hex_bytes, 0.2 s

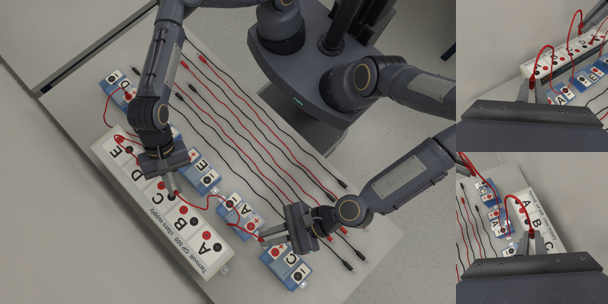R -132 888 174, 17 81 -56, -93 -7 -37, 11. L 91 899 53, -81 54 -22, -16 16 97, 12. Base. Camera 1131, 0 96 29, 100 0 0

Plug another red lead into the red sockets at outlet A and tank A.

9AF747A068189B688BFED74395689F8659526C2FEE800800800
